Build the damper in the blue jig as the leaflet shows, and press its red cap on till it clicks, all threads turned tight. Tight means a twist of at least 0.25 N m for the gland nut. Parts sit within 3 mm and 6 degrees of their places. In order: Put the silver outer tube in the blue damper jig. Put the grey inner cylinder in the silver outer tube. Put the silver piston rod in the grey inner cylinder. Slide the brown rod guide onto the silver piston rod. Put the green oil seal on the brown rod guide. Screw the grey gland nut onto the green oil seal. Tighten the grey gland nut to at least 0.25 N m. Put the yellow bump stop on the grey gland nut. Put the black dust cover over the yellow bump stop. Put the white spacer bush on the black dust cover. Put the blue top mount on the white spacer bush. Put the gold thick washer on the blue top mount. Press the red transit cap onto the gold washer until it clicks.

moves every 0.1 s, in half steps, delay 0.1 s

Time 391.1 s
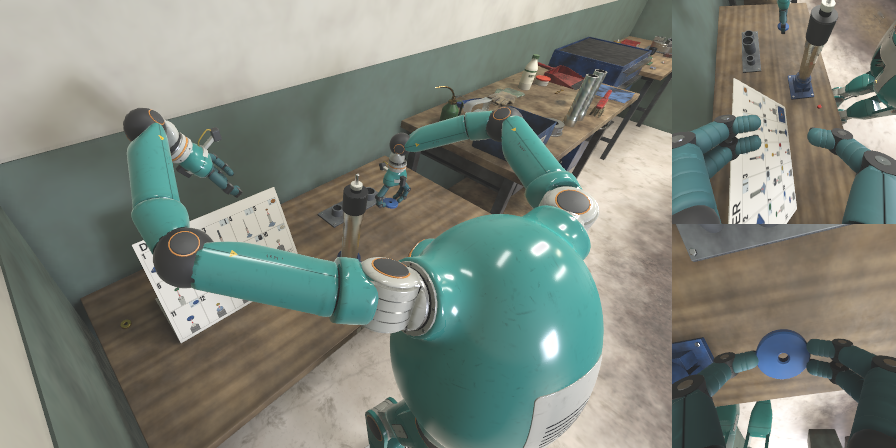C541 R556689505500600501580500560047t500466632i512530631m488530631e620601479 L443628428554577535555500416045t500532630i512470631m488470631e447605346

R473406463498484498500e494446483 L500500500
R473404463498484498500
R473404461500482500500
R473404463500482500500
R473404463498484500500
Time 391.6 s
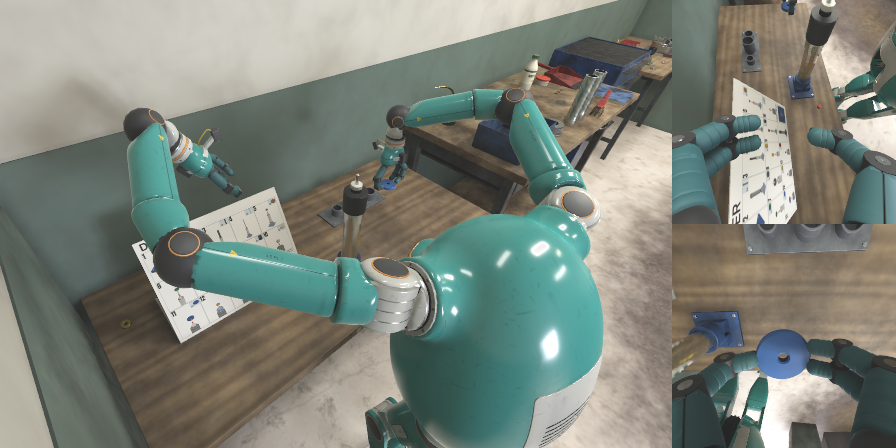C541 R549666495500600500571500570047t500466632i512530631m488530631e619590475 L443628428554577535555500416045t500532630i512470631m488470631e447605346

R473404463498484500500e485458478
R473406461500482500500e481456474
R470408457500482500500e477462475
R466410452500480500500e472466473
R463418448500478500500e468466470
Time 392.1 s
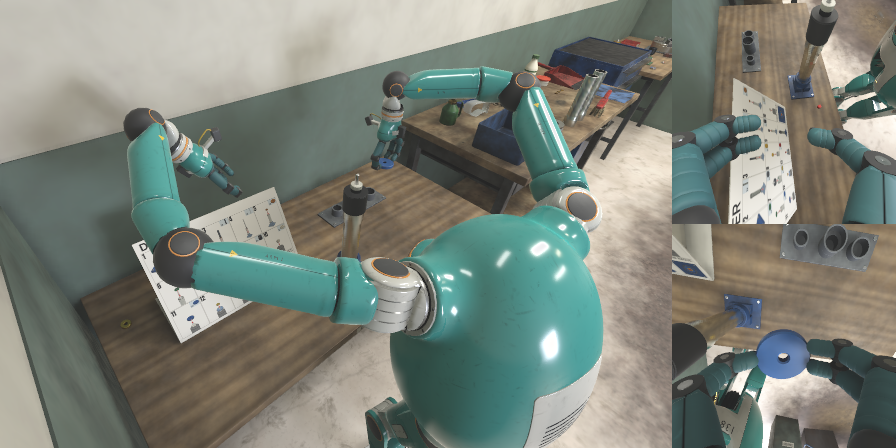C541 R542639484500600500558500581047t500466632i512530631m488530631e615578469 L443628428554577535555500416045t500532630i512470631m488470631e447605346

R458426441500480500500
R453440431500484498500
R446458422500486500500
R443480419500484500500
R446498422500484500500
